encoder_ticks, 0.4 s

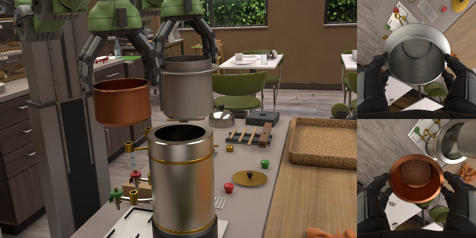R joints 9 61 35 19 117 152 38, 684 -296 1199, 0 0 -100, 34 94 0, 109, tips 18 -63 147, 18 62 147, -18 62 147, -18 -64 147. L joints -26 65 24 29 122 146 31, 657 -85 1212, 9 -4 -100, 44 90 0, 108, tips 18 63 147, 18 -61 147, -18 -62 147, -18 62 147. Torso joints 806. Base. Camera 1248 -707 1331, -68 67 -29, 72 70 -5
2149,2737,2451,2259,3376,3772,2479,109,18,-63,147,18,62,147,-18,62,147,-18,-64,147,1753,2789,2323,2372,3432,3708,2402,108,18,63,147,18,-61,147,-18,-62,147,-18,62,147,806,0,0,2048

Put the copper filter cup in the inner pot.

2147,2730,2464,2255,3370,3777,2475,95,18,-56,149,19,49,149,-17,48,149,-17,-47,150,1754,2780,2339,2372,3425,3718,2394,93,18,38,149,20,-23,147,-16,-22,147,-16,22,147,806,8,-16,2043
